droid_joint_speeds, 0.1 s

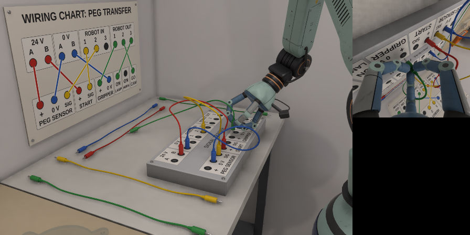R joints 65 28 122 63 63 -156, 290 -264 78, 57 44 -69, 52 46 72, 9, tips 0 -11 131, 12 6 132, -12 5 132. Torso joints 255. Base. Camera 139 612 436, 33 -87 -36, -94 -35 -1

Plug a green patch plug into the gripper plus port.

[-0.01, 0.05, 0.02, 0.04, -0.03, -0.07, 1.00, 0.000, 0.000, 0.000, 0.000, 0.000, 0.000, 0.000, 0.000, 0.000, 0.000, 0.000, 0.000, 0.00]
